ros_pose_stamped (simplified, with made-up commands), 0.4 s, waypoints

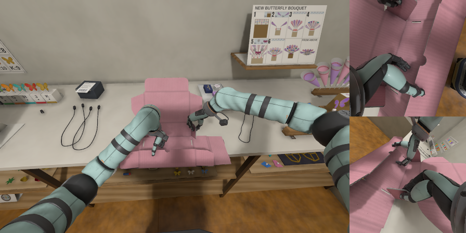R 538 -131 895, 0 0 -100, 22 98 0, 2, tips 13 29 105, 17 42 105, 4 45 106. L 475 38 846, -38 23 -90, -77 46 44, 61, tips 17 4 104, 18 -68 105, 3 -70 105. Base. Camera 145 -8 1368, 71 -6 -70, -7 -100 1
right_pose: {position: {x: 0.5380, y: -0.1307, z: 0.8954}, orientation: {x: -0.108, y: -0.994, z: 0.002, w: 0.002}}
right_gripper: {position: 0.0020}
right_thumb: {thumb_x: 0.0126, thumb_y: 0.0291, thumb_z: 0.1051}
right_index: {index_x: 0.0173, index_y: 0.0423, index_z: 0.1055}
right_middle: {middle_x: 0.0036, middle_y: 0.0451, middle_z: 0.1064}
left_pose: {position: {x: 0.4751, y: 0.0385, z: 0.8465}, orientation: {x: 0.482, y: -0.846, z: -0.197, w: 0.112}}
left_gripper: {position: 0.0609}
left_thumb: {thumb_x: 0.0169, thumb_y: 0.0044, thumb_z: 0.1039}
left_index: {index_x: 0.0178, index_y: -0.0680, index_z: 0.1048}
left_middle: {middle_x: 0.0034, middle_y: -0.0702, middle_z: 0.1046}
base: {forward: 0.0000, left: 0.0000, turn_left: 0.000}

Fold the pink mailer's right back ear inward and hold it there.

right_pose: {position: {x: 0.5093, y: -0.1137, z: 0.8785}, orientation: {x: -0.143, y: -0.990, z: 0.002, w: 0.001}}
right_gripper: {position: 0.0000}
right_thumb: {thumb_x: 0.0174, thumb_y: 0.0622, thumb_z: 0.0871}
right_index: {index_x: 0.0149, index_y: 0.0196, index_z: 0.0925}
right_middle: {middle_x: 0.0041, middle_y: 0.0342, middle_z: 0.0994}
left_pose: {position: {x: 0.4749, y: 0.0409, z: 0.8392}, orientation: {x: 0.481, y: -0.848, z: -0.195, w: 0.111}}
left_gripper: {position: 0.0456}
left_thumb: {thumb_x: 0.0128, thumb_y: -0.0048, thumb_z: 0.1049}
left_index: {index_x: 0.0176, index_y: -0.0700, index_z: 0.1052}
left_middle: {middle_x: 0.0032, middle_y: -0.0721, middle_z: 0.1051}
base: {forward: 0.0000, left: -0.0003, turn_left: 0.000}
